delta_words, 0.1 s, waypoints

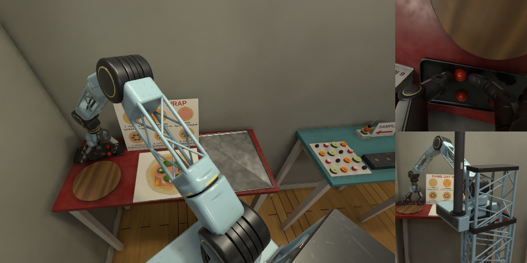R -506 813 648, 1 100 2, -94 2 -35, 27, tips 0 -26 176, 30 125 157, 0 24 177, -30 124 157. Base. Camera 840, 0 71 71, 100 0 0

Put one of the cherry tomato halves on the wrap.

R right 1 down 5 tipaway 0 close 10t500506500i500500500m500496500r500500500 B500500500
